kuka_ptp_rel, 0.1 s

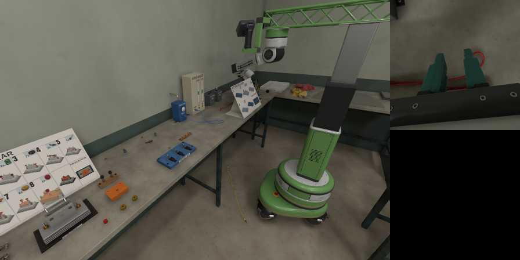R joints 16 69 94 68 -39 -79 87, 772 -447 946, 53 0 -85, 0 -100 0, 30. Torso joints 577. Base. Camera -27 1351 1504, 55 -68 -48, -79 -61 -5

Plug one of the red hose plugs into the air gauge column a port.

PTP_REL {A1 -0.64, A2 0.30, A3 -0.24, A4 1.51, A5 0.18, A6 -2.99, A7 -3.20}
